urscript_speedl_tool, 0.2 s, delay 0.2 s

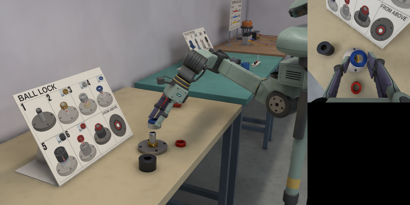R 13 452 1135, -54 83 -11, -22 -1 98, 48. Base. Camera 1423, 0 32 95, 100 0 0

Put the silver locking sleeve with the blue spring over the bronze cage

speedl(in_tool([-0.002, -0.007, 0.008, 0.00, 0.00, 0.00]), a=5)
rq_move(171)
set_base([0.000, 0.000, 0.00])
